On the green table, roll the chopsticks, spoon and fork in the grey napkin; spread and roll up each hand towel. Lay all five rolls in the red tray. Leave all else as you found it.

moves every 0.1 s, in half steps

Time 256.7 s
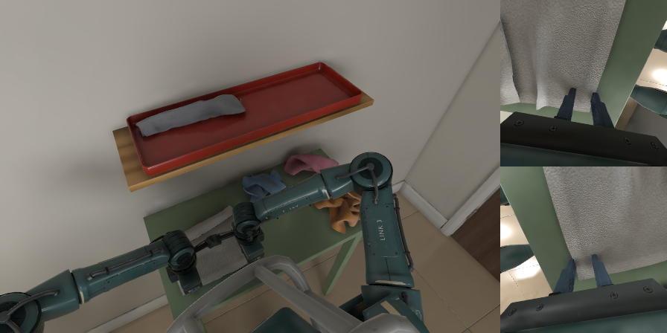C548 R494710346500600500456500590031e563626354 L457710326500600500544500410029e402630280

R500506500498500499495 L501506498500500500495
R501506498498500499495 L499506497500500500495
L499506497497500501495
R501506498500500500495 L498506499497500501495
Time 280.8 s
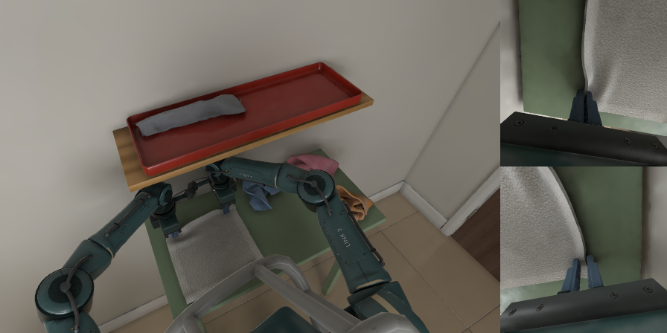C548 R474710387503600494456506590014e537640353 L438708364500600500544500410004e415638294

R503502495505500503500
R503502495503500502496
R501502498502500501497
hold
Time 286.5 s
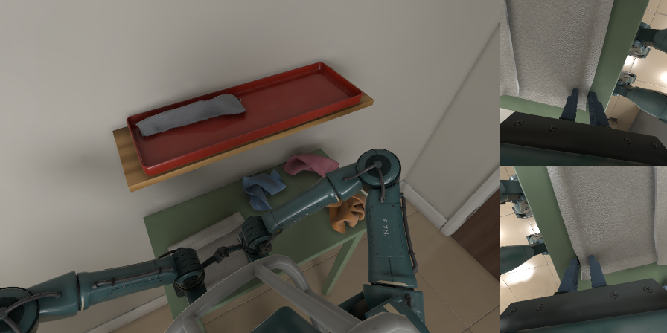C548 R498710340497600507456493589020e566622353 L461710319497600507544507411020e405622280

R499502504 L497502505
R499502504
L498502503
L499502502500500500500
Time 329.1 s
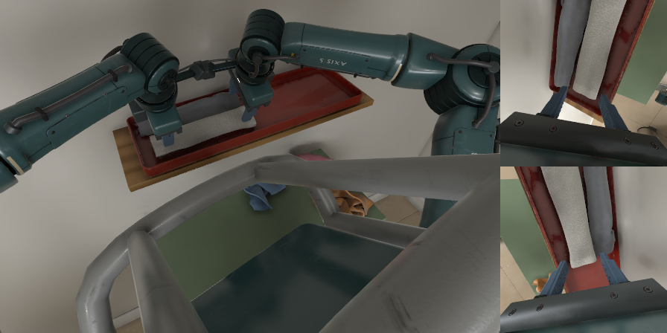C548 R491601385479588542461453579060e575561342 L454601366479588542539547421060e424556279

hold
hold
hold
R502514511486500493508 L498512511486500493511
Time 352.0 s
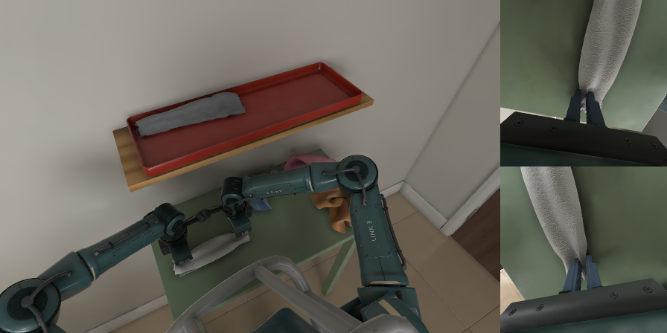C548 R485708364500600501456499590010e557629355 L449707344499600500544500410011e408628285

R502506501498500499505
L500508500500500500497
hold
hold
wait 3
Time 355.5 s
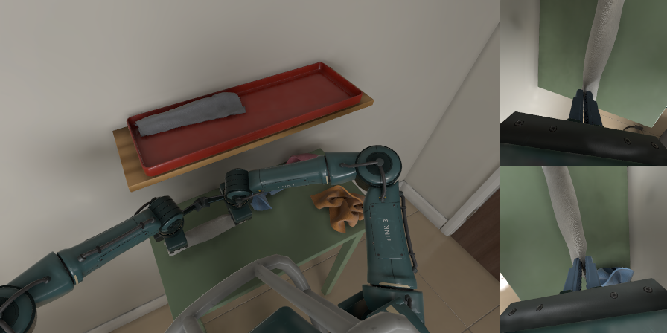C548 R483689369488596525458473586009e563618351 L446689350488596524542527414005e407617279

R505526489494500498500 L505524489494500498500e501506506
R509548480489500495500 L510548478487500494500e500516510
R513546475491500496500 L514546473
R513528470e503500499 L513530470497500498500
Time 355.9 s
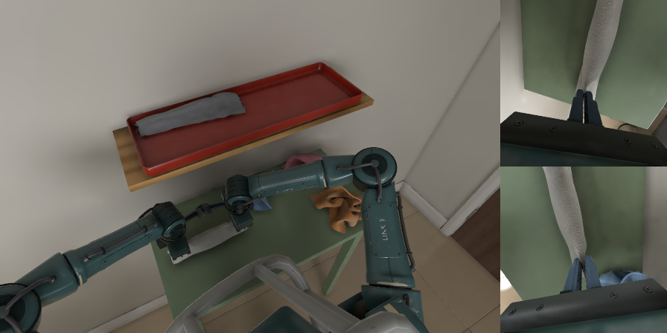C548 R485696366491598519457479588009e563621352 L447696346490598519543521412005e407619280

R514520469 L516520470
R515520471 L515520471
R513520475500500500500 L513518475500500500500
R511516476502500501500 L511516476502500501500
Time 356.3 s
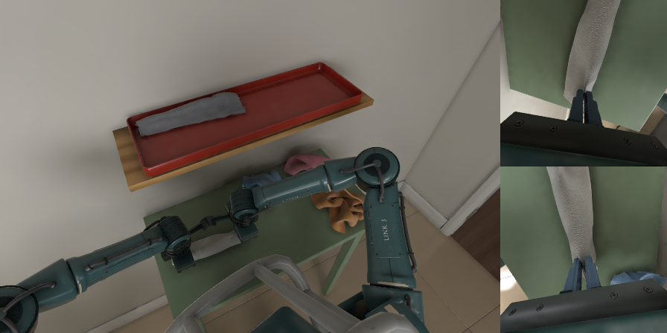C548 R487700360490598519457478588009e564620352 L450700341491598519543521412005e406619279

R511516476503500502500 L511516476503500502500
R512516479503500502500 L509516480503500502500
R505514489 L505514489
R500512500 L500512500502500501500
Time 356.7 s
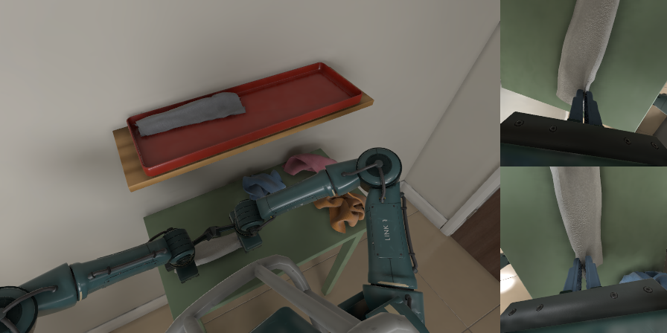C548 R490704356489597521457476587009e565621352 L452703336489597521543524413005e406619279

R495512507501500498500 L498510506
R497510508 L497510508
R499508504
hold
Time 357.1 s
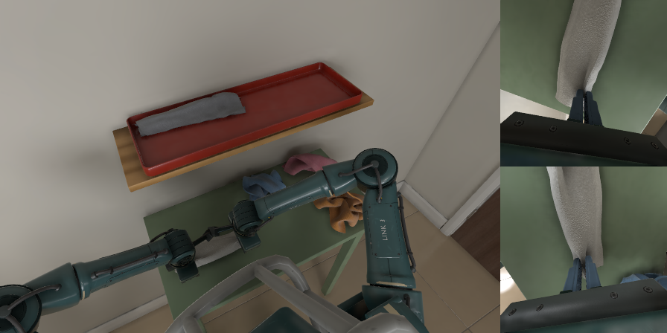C548 R489705357489597522457476587009e564621352 L452705337489597521542524413005e406620280

hold
hold
R503502499500500500523 L500498500500500500527
R503498499 L500496500
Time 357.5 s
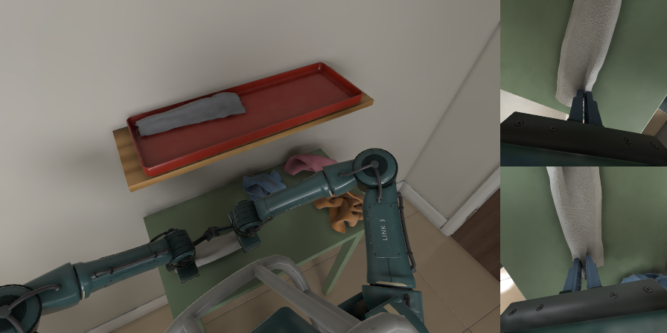C548 R489706357489597522457475587015e564622352 L452705337489597521542524413007e406620280

R500496500 L500494500
R499492502 L500492500
R500484500497500498500 L500484500497500498500
R500476500492500497500 L500476500493500495500e502486494
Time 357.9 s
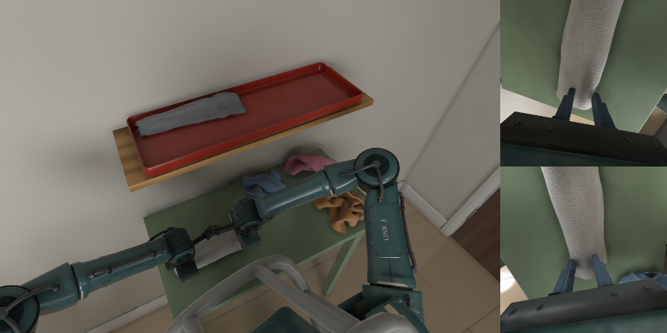C548 R489704357490597522457476587032e564621352 L452704337489597521542524413032e406620279

R500472500491500496500 L499472502492500494500e502488494
R498474503491500496500 L499474504491500496500
R491484516486500493500 L493486514487500494500
R486494531482500490500 L485496529481500492500
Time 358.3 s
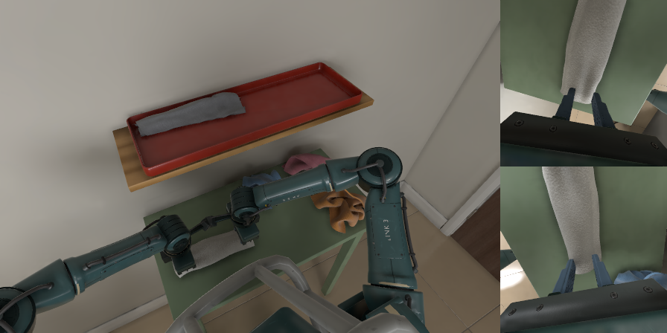C548 R489699357492599515457483589032e564620352 L451698338492599515543517411032e406619279

R484502538481500489500 L481502538478500490500
R483502535480500491500 L482502536481500489500
R488502521487500494500 L490500522489500495500
hold
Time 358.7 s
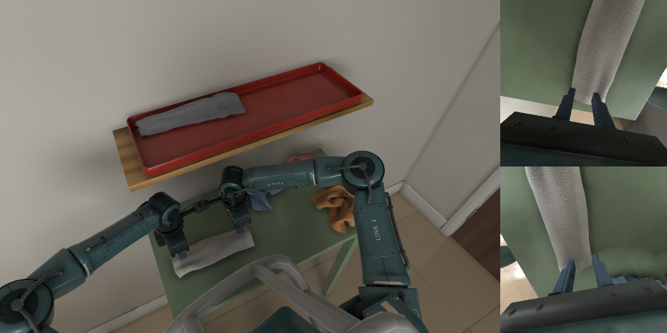C548 R485699365500600500456500590032e558625354 L448698345500600500544500410032e408625284

R500498500 L500500500500500500500
hold
hold
R499512502491500496500 L497510505491500496500
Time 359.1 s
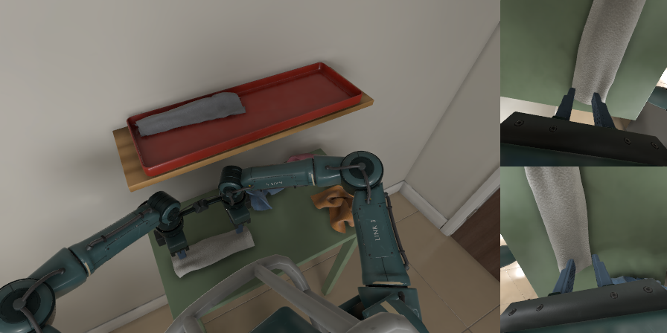C548 R485699365500600500456500590032e558625353 L448698345500600499544500410032e408625284

R498522503481500492500 L493522510482500490500
R495528504478500490500 L491530513479500488500
R495526504478500490500 L489526512480500491500
R499526502486500493500 L495524507486500493500
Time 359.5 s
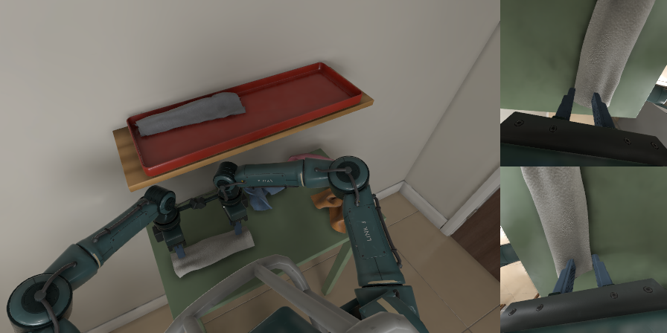C548 R484704366507599485457517589032e552631355 L446703348507599485543484411032e411632289

R499526502 L498526503e508514510
R500524500498500499500 L500524500497500501500
R500522500498500499496 L500520500497500501496
R501514498 L499514497500498500500
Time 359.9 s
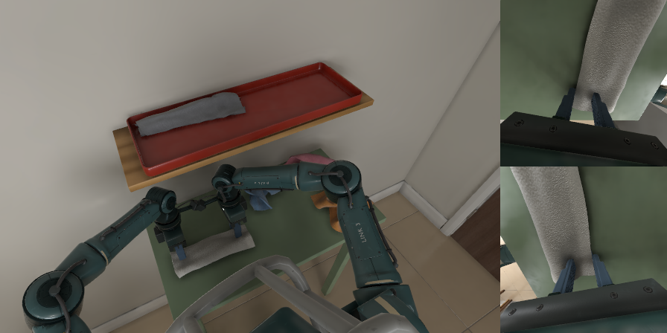C548 R484708366509598482457520588032e550635355 L446708348508598482543480412031e412635291

R502504497502500501490e501490498 L501506496504498501494
R503500495506500502500e508486498 L502502494505500503500
R503498495506500502497e510490500 L501504496505500503495
R502498494509500504500 L501504496508500506500
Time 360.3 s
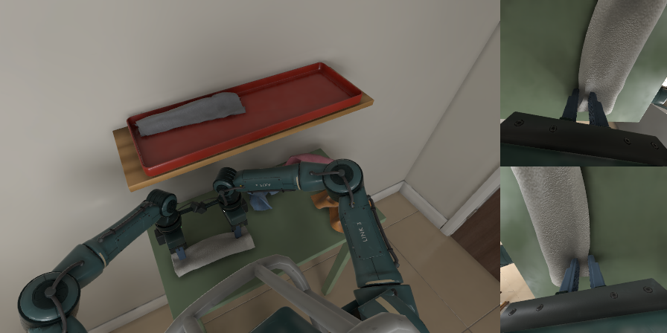C548 R485709365508598485457517589017e551633355 L446708347508598484543482412018e411634290

R501498496513500506495 L501502496513500506495
R502498497513500506500 L502502494514500507500
R502498497513500506500 L501502496514500507500
hold
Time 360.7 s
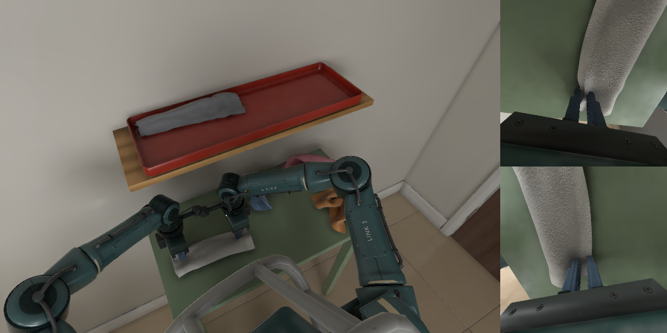C548 R485709364503600494456507590012e554630355 L447708347503600493544493411013e409631288

R501498498503500502500 L502504497
hold
R500500500
R498500499500500500497 L499504497502500501496
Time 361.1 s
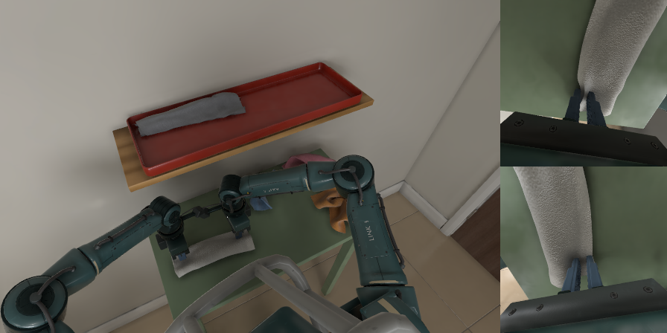C548 R485709364502600496456505590012e555629355 L447708346502600495544494410013e409631287

R499500497502500501500 L501504496504500501500
R501498496505500503497 L501502496508500503497
R502498497505500503500 L502502497
R501500498502500501497 L501504498502500501497
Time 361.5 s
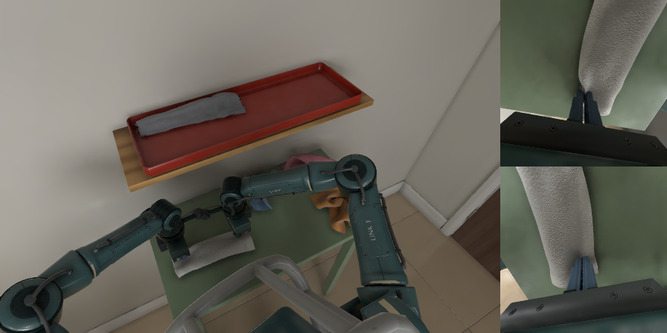C548 R486708363501600498456502590001e556629355 L447707346501600498544498410005e408629286

L501504498
hold
R499500502500500500530 L501504498500500500505
R499498504498500499500
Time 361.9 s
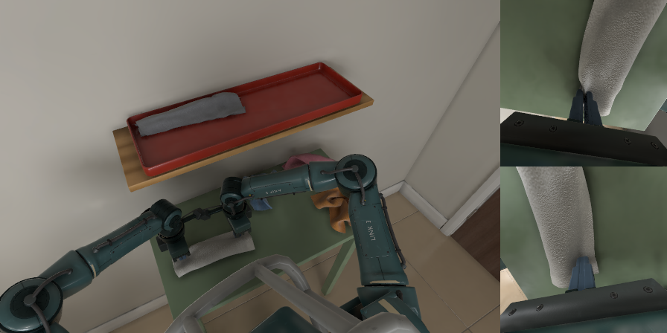C548 R485708363501600498456502590000e556629355 L447707346501600499544498410005e408629286

R498498506497500498500
R495498507497500498500
R495498507497500498500
R497502508494500498500
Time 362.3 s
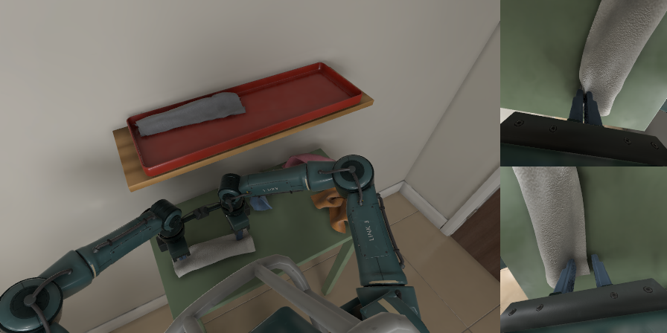C548 R485708364502600496456505590030e555629355 L447707346501600499544498410005e408629286

R497508508494500498500
R498510506
R498510503
R499510502
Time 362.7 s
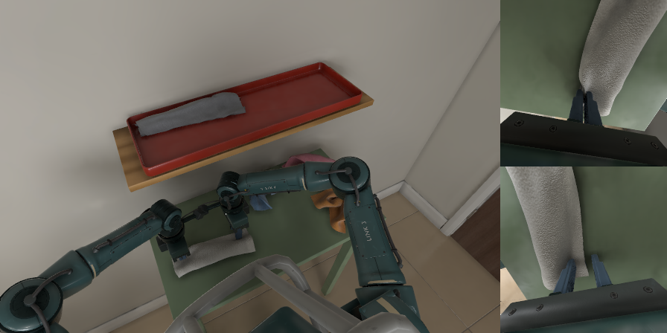C548 R484709365503600493456508590030e554631355 L447707346501600499544498410005e408629286

R500510500500500500495
R501506498
R501504498500500500493
R502504497
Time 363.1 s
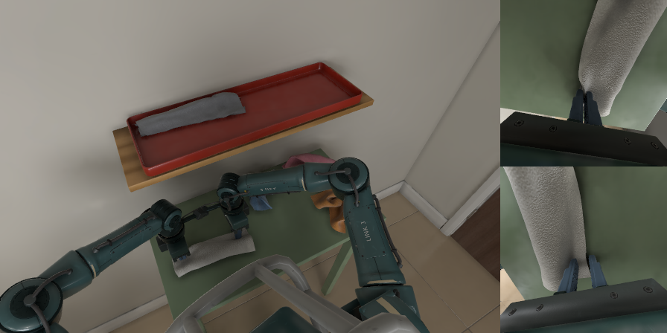C548 R484710365503600493456508590020e553632355 L447707346501600499544498410005e408629286

R502504497500500500494
R502504497
R501506498503500499500
hold
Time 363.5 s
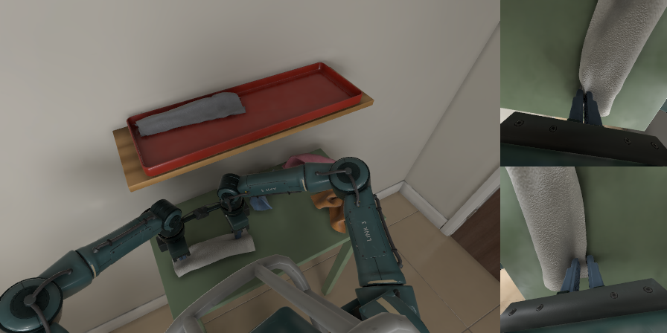C548 R485710365503600494456507590015e554631355 L447707346501600499544498410005e408629286

R501504498500500500500
hold
hold
R503504495503500502495
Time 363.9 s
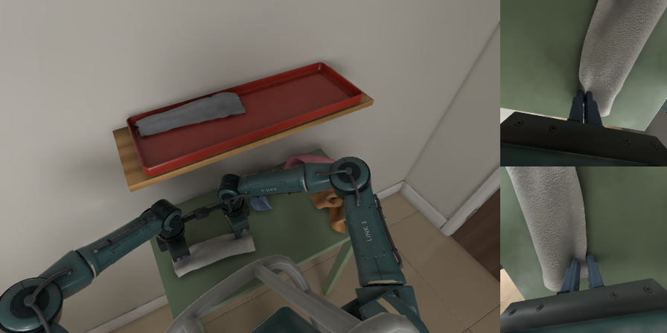C548 R485710365503600494456506590015e554631355 L447707346501600499544498410005e408629286

R503504492505500503500
hold
R501506498502500501497
hold
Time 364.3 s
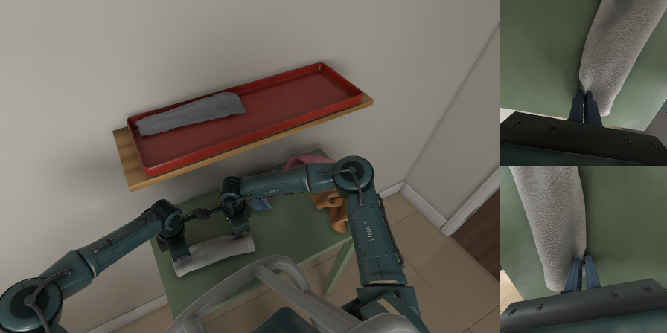C548 R485710364501600497456503590008e555630355 L447707346501600499544498410005e408629286

hold
R503508499498500499497
hold
hold
R500510500
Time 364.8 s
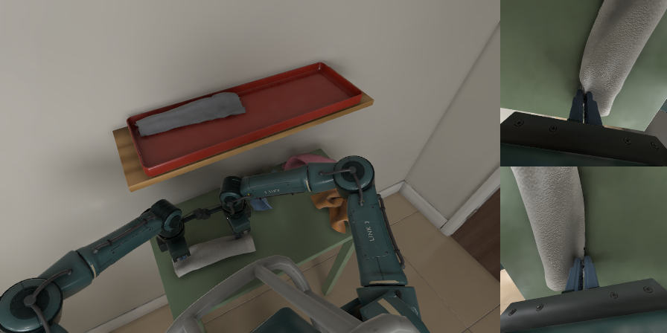C548 R485710364501600497456504590005e556630355 L447707346501600499544499410005e408629286

hold
R500504500503500499500 L499500497
R500472500508500503500 L502476494505500503500
R502440497513500506505e522454486 L506450487510500507500e496458478
R506426487514500507505 L511436481513500506500e496448471
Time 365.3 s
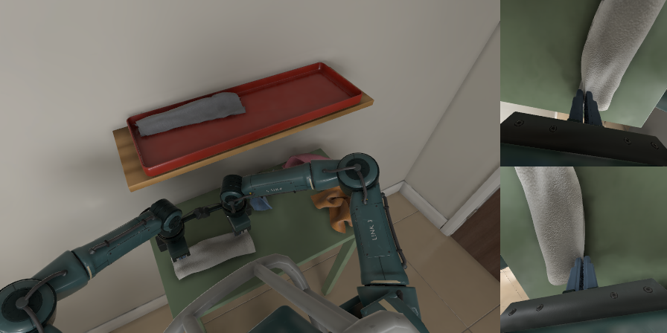C548 R485706364500600500456500590003e558625354 L447704345499600501544501410004e407625284

R510432478514500507500 L511438476513500506500e494452469
R513442475513500506500 L513442475511500505500e494456469
R511446476511500505500 L513446477511500505500
R507466486508500503500 L509466487
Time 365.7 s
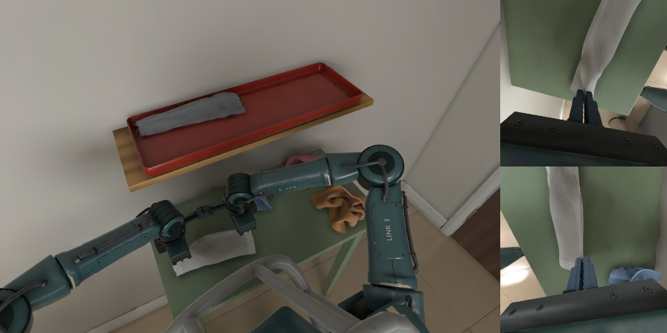C548 R488690358494599511456487589003e564616350 L450690339494599511544513411004e406616277

R503490495 L503488495
L500500500500500500500
hold
hold
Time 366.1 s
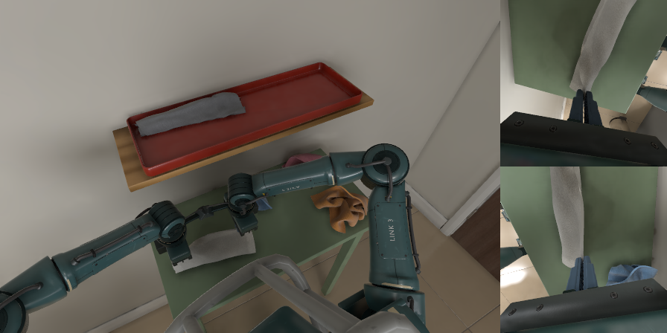C548 R488689358494599513457486589003e565615349 L451688338494599512544514411004e406615277

R507474486502500501500 L506474487503500502500
R515448471504500501500 L514448473505500503500
R518436464506500502500 L518436464506500502500
R517438465505500503500 L518440464506500502500e504464466
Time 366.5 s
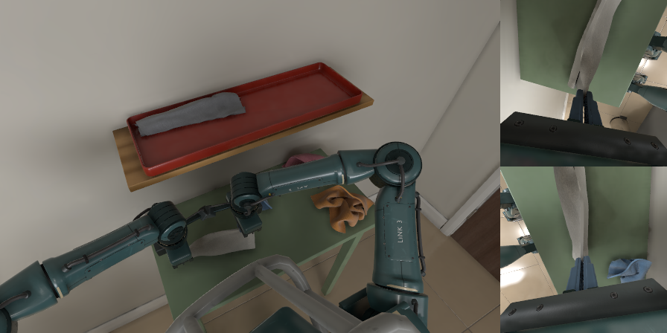C548 R491680353493599515457483589003e569611347 L453679333492599515544517412004e406610272

R515440467505500503500 L518440466505500503500e507462466
R517440465506500502500 L518438466505500503500e507466468
R517440465 L518440466e503470471
R517442465 L517442465e504474473
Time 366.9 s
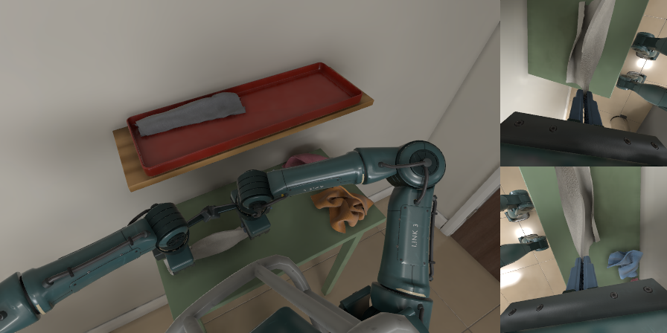C548 R494667345491598519457479588003e574605342 L457666326490598519543521412004e407602265

R517444465500500500500 L518442466e505476475
R517444465 L518442466e508478474
R518442466 L518442466e508478474
R516446470 L516446470e507480476
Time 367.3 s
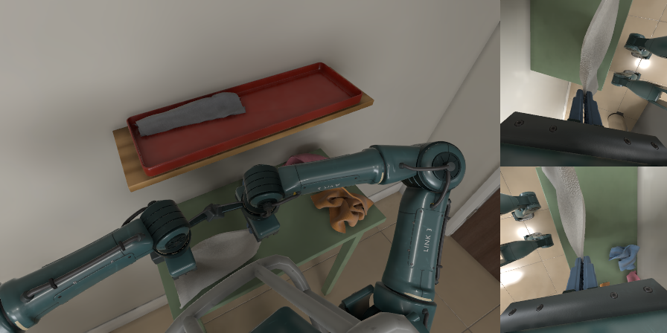C548 R498654338491598519457479588003e578600337 L460654318490598519543521412004e408597259

R508468481 L510468482e505486486
R502490494 L502490494
hold
hold
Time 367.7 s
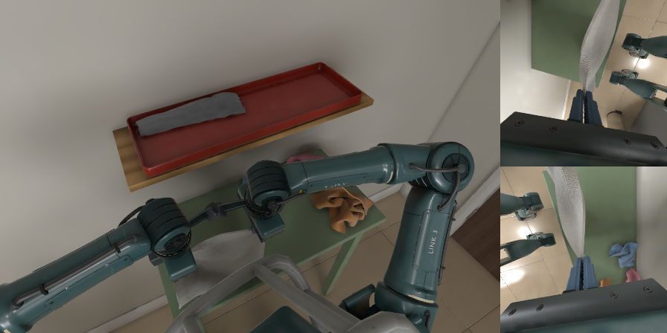C548 R499650335491598519457479588003e579599335 L461649316490598518543521412004e409596257

hold
hold
hold
hold
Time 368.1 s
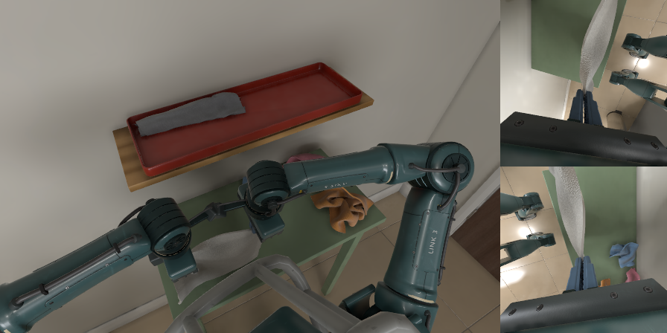C548 R499650335491598519457479588003e579599335 L462649316490598518543521412004e409596257

hold
hold
hold
hold
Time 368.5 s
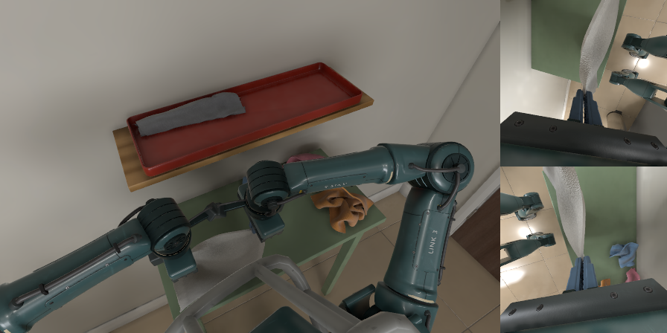C548 R499650335491598519457479588003e579599335 L462649316490598518543521412004e409596257

hold
hold
hold
hold
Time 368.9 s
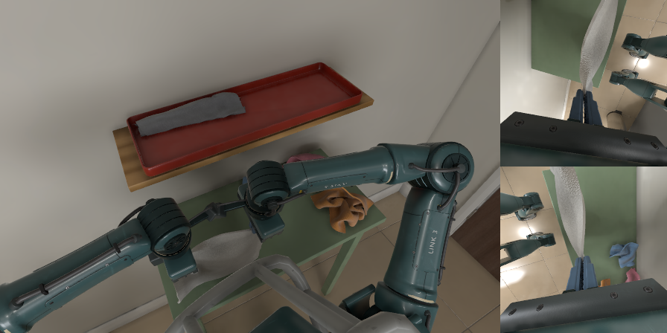C548 R499650335491598519457479588003e579599335 L462649316490598518543521412004e409596257

hold
R499522509502500501500 L499522509502500501500
R494544520505500503500 L494544520506500502500
R486552534508500506500 L486554534509502504500
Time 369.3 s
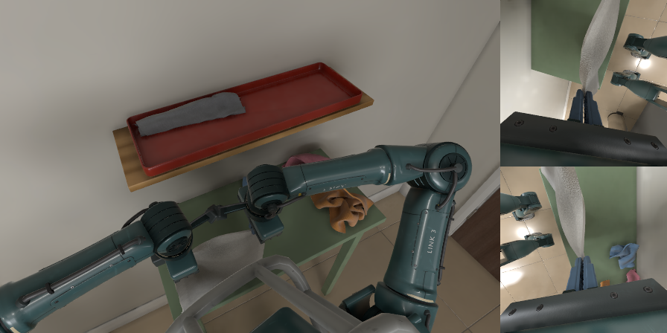C548 R498655337490597520457478588003e579600337 L461654318490597520543523413004e408597259

R481550542513500506500e490512510 L481550542513500506500
R478548546514500507500e488510511 L478548546514500507500e500510517
R477548545514500507500e485512514 L476548546514500507500e500510517
R476550546513500506500 L476550546513500506500e498514521
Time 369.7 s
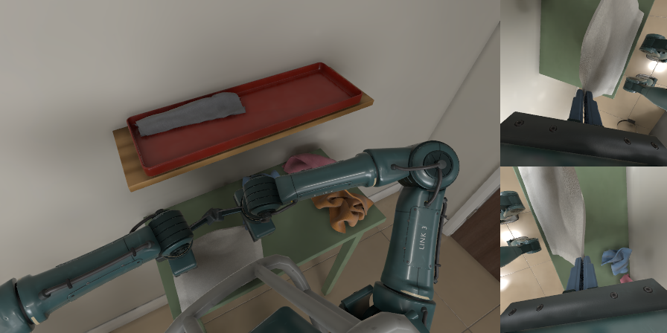C548 R494665347486595529459467585003e577603340 L456665328485595529541533415004e408600263

R476552549509500504500 L476552546509500504500e499520526
R476550549507500505500 L476552549508500503500
R477550547507500505500 L476552549509500504500
R477552547509500504500 L476552546509500504500
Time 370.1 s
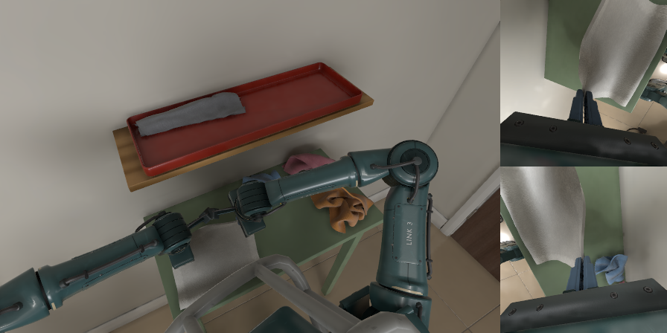C548 R489677357483592535460461583003e572608344 L451676338483592535541539417004e408605269

R476552549508500503500 L474552548507500505500
R474556552502500501500 L474558552502500501500
R472562558496500499500 L470562557497500498500e504538537
R471564560494500498500 L469564559495500497500
